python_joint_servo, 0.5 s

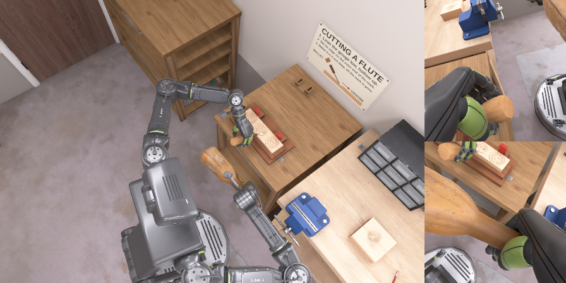R joints 81 24 -78 129 70 -89 89, 309 25 1023, -35 11 -93, 90 32 -31, 0, tips 13 51 118, 20 40 121, 5 35 117, -11 44 118, -27 47 108. L joints 80 67 -87 96 122 -69 -38, 410 266 975, -35 -9 -93, -42 91 7, 30, tips -3 -21 122, 22 -64 125, 5 -68 126, -12 -70 122, -27 -63 109. Torso joints 459. Base. Camera 107 -254 2278, 14 39 -91, 93 -37 -2
right.servo_j([1.422, 0.415, -1.367, 2.248, 1.228, -1.546, 1.552])
right.gripper.move(0.000)
right.move_thumb(0.013, 0.051, 0.118)
right.move_index(0.020, 0.040, 0.121)
right.move_middle(0.005, 0.035, 0.117)
right.move_ring(-0.011, 0.044, 0.118)
right.move_little(-0.027, 0.047, 0.108)
left.servo_j([1.396, 1.176, -1.523, 1.673, 2.122, -1.209, -0.657])
left.gripper.move(0.030)
left.move_thumb(-0.003, -0.021, 0.122)
left.move_index(0.022, -0.064, 0.125)
left.move_middle(0.005, -0.068, 0.126)
left.move_ring(-0.012, -0.070, 0.122)
left.move_little(-0.027, -0.063, 0.109)
torso.move(0.459)
base.move(0.000, 0.000, 0.000)

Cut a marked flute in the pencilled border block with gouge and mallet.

right.servo_j([1.414, 0.430, -1.357, 2.255, 1.229, -1.527, 1.547])
right.move_thumb(0.019, 0.079, 0.102)
right.move_index(0.017, 0.018, 0.106)
right.move_middle(0.005, 0.035, 0.118)
right.move_ring(-0.011, 0.043, 0.119)
right.move_little(-0.026, 0.047, 0.108)
left.servo_j([1.401, 1.178, -1.523, 1.674, 2.116, -1.210, -0.634])
left.gripper.move(0.015)
left.move_thumb(0.008, -0.058, 0.110)
left.move_index(0.020, -0.046, 0.118)
left.move_middle(0.004, -0.057, 0.122)
left.move_ring(-0.011, -0.063, 0.120)
left.move_little(-0.027, -0.062, 0.109)
